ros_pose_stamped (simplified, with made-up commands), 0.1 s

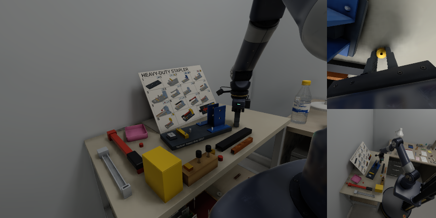R 515 -247 15, 1 0 -100, 70 -72 0, 23. Camera 24 268 318, 90 -31 -31, -35 -93 -8
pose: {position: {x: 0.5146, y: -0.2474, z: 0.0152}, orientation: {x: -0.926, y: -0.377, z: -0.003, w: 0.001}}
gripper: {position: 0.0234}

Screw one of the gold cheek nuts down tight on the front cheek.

pose: {position: {x: 0.5075, y: -0.2378, z: 0.0404}, orientation: {x: -0.934, y: -0.356, z: -0.003, w: 0.001}}
gripper: {position: 0.0000}
